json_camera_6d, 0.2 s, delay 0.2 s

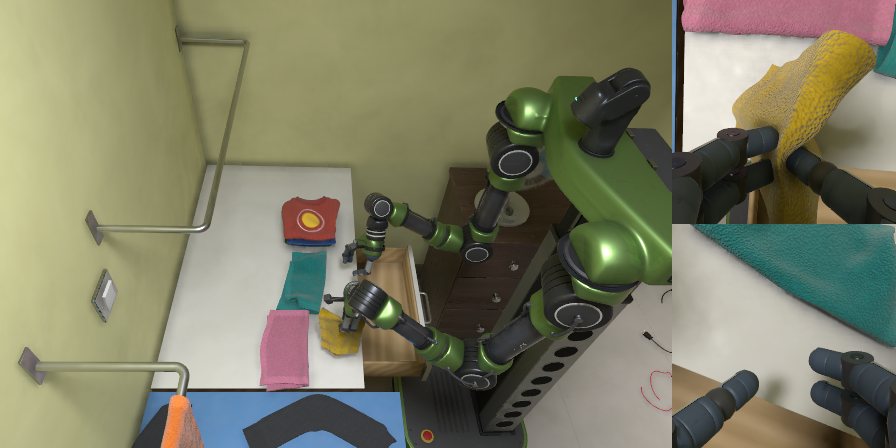R 53 136 1524, -48 60 64, -46 -79 40, 32, tips 0 -25 145, 12 24 146, -12 24 146. L 26 275 1315, -21 66 72, -2 -74 68, 3, tips 0 9 144, 12 -12 146, -12 -11 146. Base. Camera 2075, 5 -68 -73
{"right": {"position": [0.053, 0.136, 1.524], "rotation": [-0.746, 0.107, -0.658, -0.464, -0.792, 0.397], "gripper": 0.032, "thumb": [0.000, -0.025, 0.145], "index": [0.012, 0.024, 0.146], "middle": [-0.012, 0.024, 0.146]}, "left": {"position": [0.026, 0.275, 1.315], "rotation": [-0.977, -0.130, -0.169, -0.019, -0.737, 0.676], "gripper": 0.003, "thumb": [0.000, 0.009, 0.144], "index": [0.012, -0.012, 0.146], "middle": [-0.012, -0.011, 0.146]}, "base": [0.000, 0.000, 0.000]}

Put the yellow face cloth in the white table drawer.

{"right": {"position": [0.053, 0.133, 1.526], "rotation": [-0.757, 0.085, -0.648, -0.445, -0.794, 0.415], "gripper": 0.032, "thumb": [0.000, -0.025, 0.146], "index": [0.012, 0.025, 0.146], "middle": [-0.012, 0.024, 0.146]}, "left": {"position": [0.041, 0.274, 1.317], "rotation": [-0.975, -0.135, -0.174, -0.019, -0.737, 0.676], "gripper": 0.000, "thumb": [0.000, -0.020, 0.125], "index": [0.012, 0.013, 0.133], "middle": [-0.012, 0.012, 0.134]}, "base": [0.000, 0.000, 0.000]}
